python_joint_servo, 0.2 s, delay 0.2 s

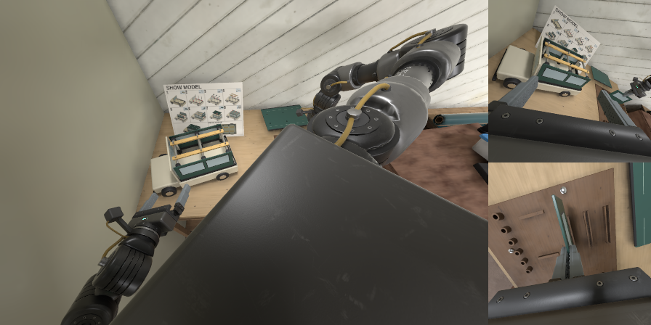R joints 75 103 -114 96 -50 0 -140, 183 -694 163, 1 0 -100, 65 -76 1, 3. L joints 21 19 -57 134 -21 -57 -113, 385 -69 317, 52 -77 -38, -68 -64 36, 110. Torso joints 927. Base. Head -52 57. Camera 92 -55 789, 33 -42 -84, -79 -62 0
right.servo_j([1.308, 1.806, -1.997, 1.667, -0.879, -0.003, -2.435])
right.gripper.move(0.003)
left.servo_j([0.370, 0.333, -1.000, 2.339, -0.371, -1.001, -1.975])
left.gripper.move(0.110)
torso.move(0.927)
base.move(0.000, 0.000, 0.000)
head.move(-0.908, 1.003)

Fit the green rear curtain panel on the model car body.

right.servo_j([1.344, 1.732, -1.858, 1.824, -1.057, -0.095, -1.970])
right.gripper.move(0.000)
left.servo_j([0.369, 0.333, -1.000, 2.341, -0.371, -1.002, -1.975])
head.move(-0.906, 1.002)
